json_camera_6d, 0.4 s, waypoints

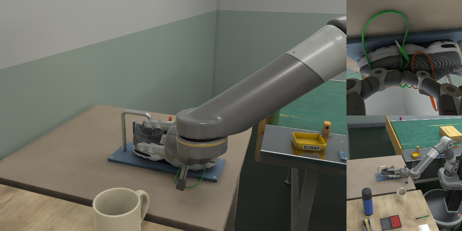R 30 88 812, -7 22 97, -95 -32 1, 0, tips 0 -16 156, 30 112 167, 0 3 158, -30 114 166. Camera 452, 1 -93 -37
{"arm": {"position": [0.030, 0.088, 0.812], "rotation": [-0.312, 0.923, -0.226, -0.948, -0.319, 0.005], "gripper": 0.000, "thumb": [0.000, -0.016, 0.156], "index": [0.030, 0.112, 0.167], "middle": [0.000, 0.003, 0.158], "ring": [-0.030, 0.114, 0.166]}}

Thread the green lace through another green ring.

{"arm": {"position": [0.029, 0.088, 0.812], "rotation": [-0.312, 0.923, -0.225, -0.948, -0.319, 0.004], "gripper": 0.000, "thumb": [0.000, -0.011, 0.155], "index": [0.030, 0.105, 0.172], "middle": [0.000, -0.004, 0.154], "ring": [-0.030, 0.101, 0.174]}}
